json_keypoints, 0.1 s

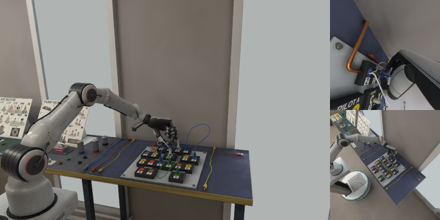R 745 -359 914, -39 -65 -65, 87 -49 -3, 8, tips 24 45 155, 25 88 157, 9 61 105, -14 59 91, -31 56 82. Base. Camera -541 -717 1477, 92 28 -26, 29 -96 -2
{"arm": {"points": [791.0, -280.5, 992.3, 732.3, -351.9, 914.5, 756.8, -365.7, 913.8], "thumb": [24.4, 45.5, 155.1], "index": [24.9, 88.3, 156.8], "middle": [8.8, 61.5, 104.9], "ring": [-13.9, 58.5, 90.9], "little": [-30.7, 56.3, 82.1]}, "base": [0.0, 0.0, 0.000]}

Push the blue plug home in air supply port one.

{"arm": {"points": [783.4, -288.9, 1008.3, 731.6, -352.0, 919.3, 755.9, -365.6, 919.1], "thumb": [24.5, 45.3, 155.0], "index": [24.7, 88.1, 156.8], "middle": [8.7, 61.7, 105.3], "ring": [-13.9, 58.0, 93.2], "little": [-30.0, 56.3, 83.5]}}
